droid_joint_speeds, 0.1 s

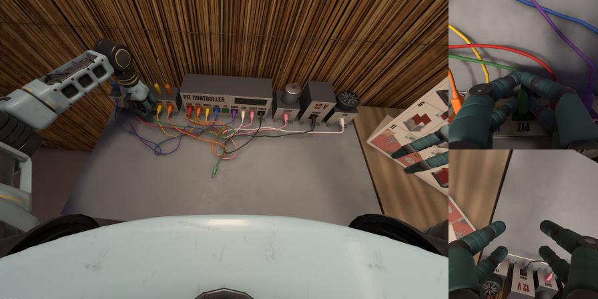R joints 69 122 -57 135 108 -93 -91, 260 -422 213, 0 0 -100, -30 95 0, 40, tips 18 -28 131, 19 28 131, -19 28 131, -19 -29 131. L joints 70 47 -75 77 77 -89 -69, 538 301 40, -4 1 -100, 13 99 0, 0, tips 18 3 130, 19 -5 133, -19 -11 131, -19 10 131. Torso joints 713. Base. Head 0 63. Camera 115 -1 542, 45 0 -89, 0 -100 0

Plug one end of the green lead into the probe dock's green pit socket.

[-0.18, -0.58, 0.10, 0.09, -0.20, 0.04, 0.00, 0.64, 0.000, 0.000, 0.000, 0.000, 0.000, 0.000, 0.000, 0.000, 0.000, 0.000, 0.000, 0.000, 0.01, 0.02, 0.01, 0.02, 0.01, -0.02, 0.00, 1.00, 0.000, 0.185, 0.135, 0.000, -0.185, 0.235, 0.000, -0.185, 0.205, 0.000, 0.185, 0.215, 0.000, 0.000, 0.000, 0.00, 0.00, 0.00]
